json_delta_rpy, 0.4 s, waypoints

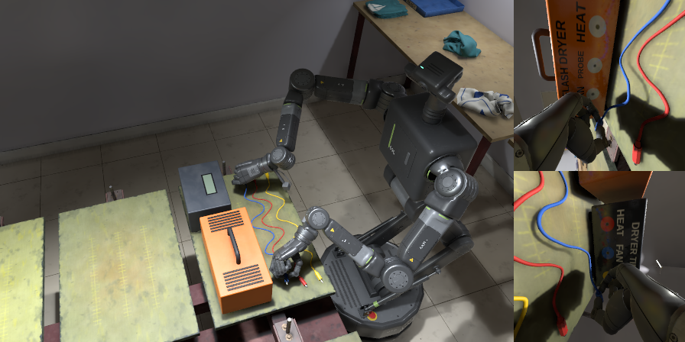R 601 -199 47, 24 -66 -71, 94 35 -1, 2, tips 18 35 106, 18 58 108, 6 45 62, -10 44 55, -22 42 51. L 556 264 47, 12 69 -71, -98 18 0, 2, tips 18 -35 106, 19 -58 108, 6 -46 62, -10 -43 55, -22 -42 51. Base. Camera 824 905 1286, -17 -66 -73, -97 25 1

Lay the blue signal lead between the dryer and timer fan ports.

{"right": {"position": {"x": 7.2, "y": 17.5, "z": 17.1}, "rotation": {"roll": 0.6, "pitch": 0.7, "yaw": 16.2}, "grip": 0.00, "thumb": {"thumb_x": 0.7, "thumb_y": 7.3, "thumb_z": -4.1}, "index": {"index_x": 1.2, "index_y": -6.8, "index_z": -4.0}, "middle": {"middle_x": 0.0, "middle_y": 0.0, "middle_z": -0.1}, "ring": {"ring_x": -0.2, "ring_y": -0.5, "ring_z": 0.5}, "little": {"little_x": 0.3, "little_y": 0.0, "little_z": 0.2}}, "left": {"position": {"x": 4.0, "y": -9.3, "z": 16.9}, "rotation": {"roll": -0.7, "pitch": 0.6, "yaw": -17.3}, "grip": 0.00, "thumb": {"thumb_x": 0.9, "thumb_y": -7.2, "thumb_z": -4.0}, "index": {"index_x": 1.1, "index_y": 7.7, "index_z": -4.0}, "middle": {"middle_x": 0.0, "middle_y": 0.0, "middle_z": -0.1}, "ring": {"ring_x": -0.1, "ring_y": -0.4, "ring_z": 0.3}, "little": {"little_x": 0.4, "little_y": 0.0, "little_z": 0.2}}}
